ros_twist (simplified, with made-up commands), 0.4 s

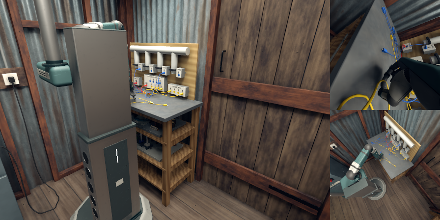R 326 -490 865, -21 -39 -90, 86 -51 2, 0, tips 18 35 107, 20 50 108, 6 44 66. Base. Camera -873 389 1325, 65 -67 -35, -72 -70 1

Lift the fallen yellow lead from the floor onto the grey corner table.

twist: {linear: {x: 0.061, y: -0.069, z: -0.008}, angular: {x: 0.11, y: -0.07, z: -0.08}}
gripper: {position: 0.000}
thumb: {thumb_x: 0.000, thumb_y: 0.000, thumb_z: 0.000}
index: {index_x: 0.000, index_y: 0.000, index_z: 0.000}
middle: {middle_x: 0.000, middle_y: 0.000, middle_z: 0.000}
cmd_vel: {linear: {x: 0.000, y: 0.000}, angular: {z: 0.000}}
